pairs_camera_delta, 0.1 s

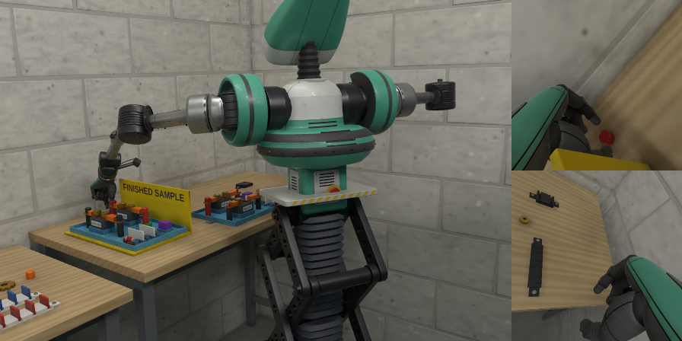R 284 -79 1886, 3 98 20, -36 -18 92, 24, tips 15 20 124, 15 74 126, 7 44 74, -10 40 66, -22 39 59. L -538 134 1759, 2 98 21, 57 16 -81, 19, tips 15 -23 124, 15 -71 126, 6 -44 74, -10 -41 66, -22 -39 59. Base. Camera 502, -3 -98 -20

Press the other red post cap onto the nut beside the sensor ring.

R: position x=+0 y=+0 z=+0 thumb thumb_x=+0 thumb_y=+0 thumb_z=+0 index index_x=+0 index_y=+0 index_z=+0 middle middle_x=+0 middle_y=+0 middle_z=+0 ring ring_x=+0 ring_y=+0 ring_z=+0 little little_x=+1 little_y=+0 little_z=-1 | L: position x=+1 y=+5 z=+2 grip=+1 thumb thumb_x=+0 thumb_y=-1 thumb_z=+0 index index_x=+0 index_y=+0 index_z=+0 middle middle_x=+0 middle_y=+0 middle_z=+0 ring ring_x=+0 ring_y=+0 ring_z=-1 little little_x=+0 little_y=+0 little_z=+0
